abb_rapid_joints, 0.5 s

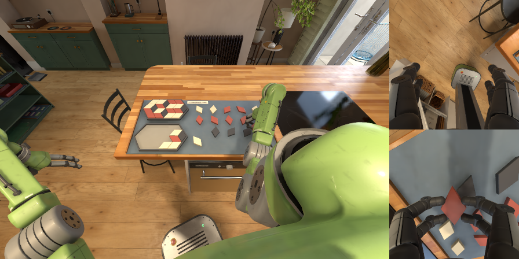R joints 47 13 46 52 124 143 33, 419 -566 56, 0 -1 -100, 72 69 0, 26, tips 19 -22 131, 18 20 131, -18 20 131, -18 -22 131. L joints 23 0 84 31 66 -155 150, 507 380 154, 0 0 -100, 29 -96 0, 126, tips 18 74 147, 18 -74 147, -18 -74 147, -18 74 147. Torso joints 801. Base. Head -25 53. Camera 101 -33 710, 55 -25 -80, -42 -91 0
T_ROB_R: MoveAbsJ [47.3,12.7,45.6,52.4,123.8,142.8,32.7], vmax, fine, tool0;
T_ROB_R: g_MoveTo 26.0;
T_ROB_R: Set_thumb [19.0,-22.2,130.6];
T_ROB_R: Set_index [18.4,19.8,130.5];
T_ROB_R: Set_middle [-18.4,20.1,130.7];
T_ROB_R: Set_ring [-18.4,-22.0,131.2];
T_ROB_L: MoveAbsJ [23.3,0.3,83.8,31.3,65.8,-154.7,149.6], vmax, fine, tool0;
T_ROB_L: g_MoveTo 126.1;
T_ROB_L: Set_thumb [18.4,74.0,146.6];
T_ROB_L: Set_index [18.4,-74.1,146.5];
T_ROB_L: Set_middle [-18.4,-74.1,146.5];
T_ROB_L: Set_ring [-18.4,74.1,146.5];
Set_torso [800.7];
Set_base [0.0,0.0,0.0];
Set_head [-24.7,52.6];

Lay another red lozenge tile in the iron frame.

T_ROB_R: MoveAbsJ [32.6,4.9,53.3,54.1,120.5,147.4,21.9], vmax, fine, tool0;
T_ROB_R: g_MoveTo 11.1;
T_ROB_R: Set_thumb [18.9,-17.9,128.7];
T_ROB_R: Set_index [18.4,11.9,126.9];
T_ROB_R: Set_middle [-18.4,12.2,126.8];
T_ROB_R: Set_ring [-18.4,-10.9,126.1];
T_ROB_L: MoveAbsJ [23.3,0.3,83.9,31.3,65.9,-154.7,149.5], vmax, fine, tool0;
Set_base [0.1,0.1,0.0];
